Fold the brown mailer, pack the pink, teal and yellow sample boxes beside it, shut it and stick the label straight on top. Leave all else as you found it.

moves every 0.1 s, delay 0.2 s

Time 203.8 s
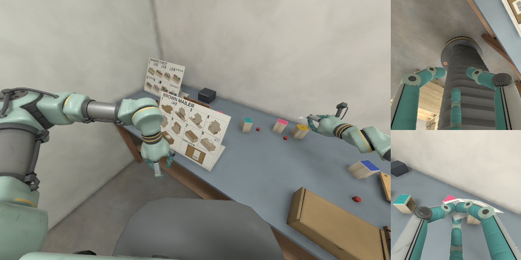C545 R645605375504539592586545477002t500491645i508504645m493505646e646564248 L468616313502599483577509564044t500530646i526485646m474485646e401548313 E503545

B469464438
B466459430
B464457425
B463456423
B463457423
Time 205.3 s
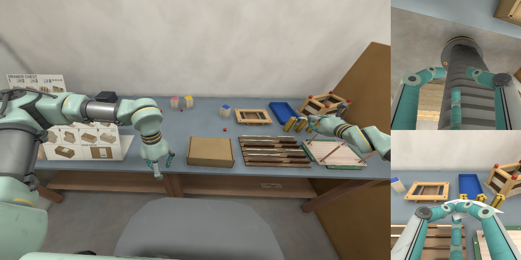C545 R644605375504539592586546477002t500491645i508504645m493505646e642564252 L467615313502599483577509564044t500530646i526485646m474485646e396548314 E503545

hold
hold
hold
hold
hold
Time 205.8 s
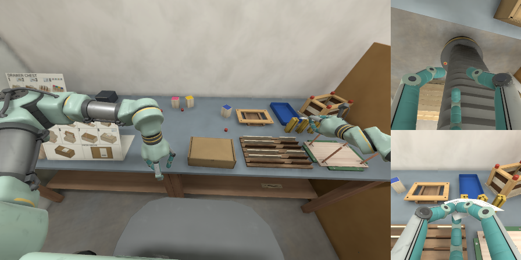C545 R645605374504539592586546477002t500491645i508504645m493505646e643564251 L467615313502599484577509564044t500530646i526485646m474485646e397548314 E503545

R479498491501494503500 L507501523502491499500
R460498482501488506500 L517502545504482498500
R446499475502484509500 L524503564506475497500
R444499475502483510500 L525504567506474497500
R448499478502484509500 L522504562506476497500
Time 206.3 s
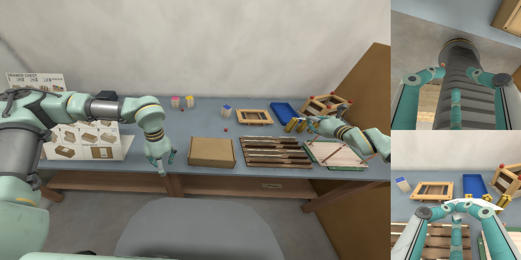C545 R637605371495538592586549484002t500491645i508504645m493505646e644562248 L471616322505599486568507573044t500530646i526485646m474485646e401549316 E503545

R453499481502486508500 L519503554506479497500
R456500483501486507500 L517502550506480497500
R453501481501485508500 L519503554506478497500
R449501480501483509500 L522503561506476497500
R445503479501482510500 L524504565506474496500
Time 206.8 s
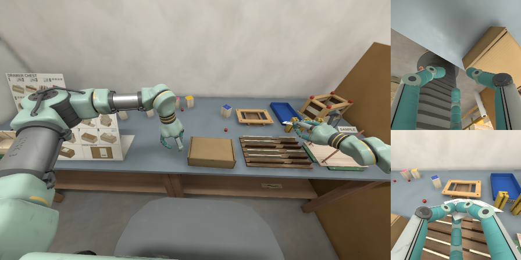C545 R615605362468533589579561506002t500491645i508504645m493506646e645558245 L482618350512599498537497593044t500530646i526485646m474485646e411552321 E503545

R446504481502482510500 L523504561506475497500
R446504482502482509500 L516502542505483498500
R446504482502482509500 L507500520503491499500
R446503483502481509500
R447503484502482510500
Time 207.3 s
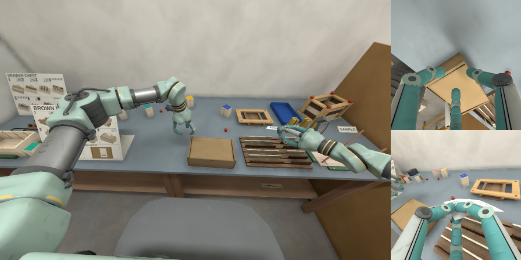C545 R591606354442525578566571526002t500491645i508504645m493506646e644557249 L490620372514599508508490599044t500530646i526485646m474485646e424556325 E503545

R448504485502482510500
R449506487502482510500
R449507489502482510500 L500499499
R447507490502483509500
R444507493501486507500e483513539
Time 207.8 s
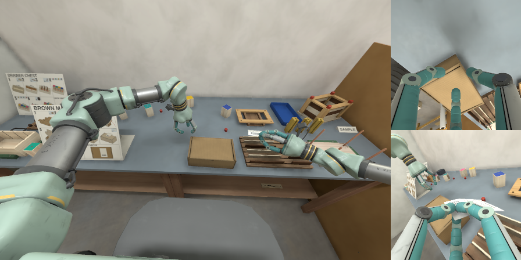C545 R571608348423514562547577542002t500491645i508504645m493506646e641561260 L490620372515598509508490599044t500530646i526485646m474485646e424556326 E503545

R439507496501490505500
R434508500
R432510502
R438519503
R449526502500500500500
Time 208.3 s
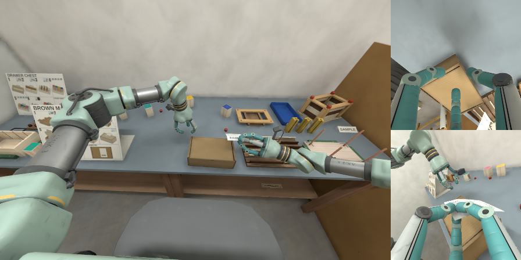C545 R543612347413505548533580550002t500491645i508504645m493506646e633569275 L490619372515598509508490599044t500530646i526485646m474485646e424556325 E503545

R468522501
hold
hold
hold
hold
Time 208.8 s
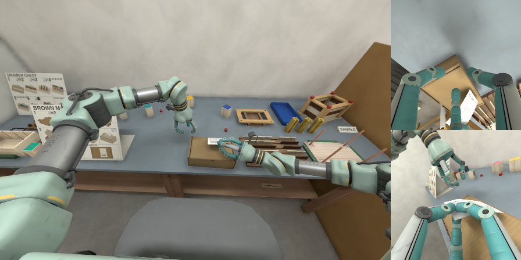C545 R530620347413505548532580550002t500491645i508504645m493506646e627579280 L490620372515598509508490599044t500530646i526485646m474485646e424556325 E503545

hold
hold
hold
R500499499 L499499499
hold
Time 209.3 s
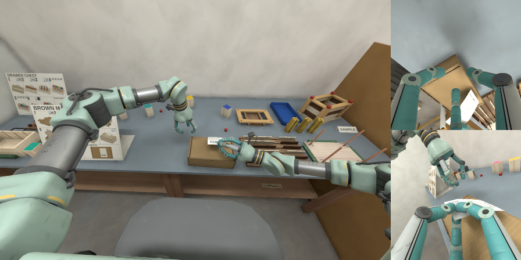C545 R530620347413505548533580550002t500491645i508504645m493506646e627579281 L490619372515598509508490599044t500530646i526485646m474485646e424556325 E503545

hold
R499498499
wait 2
R500501499501500501500
R501506499502500502500
R502511499503499503500
